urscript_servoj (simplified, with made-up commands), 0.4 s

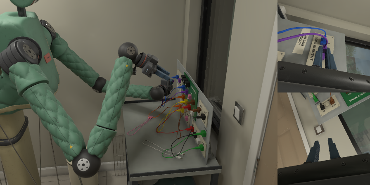R joints 33 33 -12 133 22 -101 45, 737 -300 509, 83 -4 -56, 17 97 19, 24. L joints 33 19 -46 91 -55 -98 -11, 880 223 245, 60 80 0, 0 0 100, 9. Torso joints 914. Base. Camera 501 -1434 983, 8 90 -44, 99 -10 -2
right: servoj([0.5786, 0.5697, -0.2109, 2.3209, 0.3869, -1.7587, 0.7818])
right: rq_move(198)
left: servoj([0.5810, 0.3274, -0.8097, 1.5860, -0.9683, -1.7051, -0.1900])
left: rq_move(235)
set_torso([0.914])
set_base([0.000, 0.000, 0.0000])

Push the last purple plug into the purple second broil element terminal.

right: servoj([0.5794, 0.5696, -0.2109, 2.3226, 0.3872, -1.7602, 0.7822])
left: servoj([0.5929, 0.3186, -0.8070, 1.5578, -0.9575, -1.6869, -0.1829])
left: rq_move(254)
set_base([0.000, 0.000, -0.0003])
